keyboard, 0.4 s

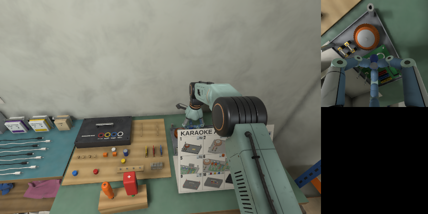R 176 667 599, 0 100 -1, 84 0 54, 19, tips 0 -18 132, 14 8 133, -15 9 132. Base. Camera 762, 0 66 75, 100 0 0

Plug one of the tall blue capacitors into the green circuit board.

> d21 f21 w11 x15
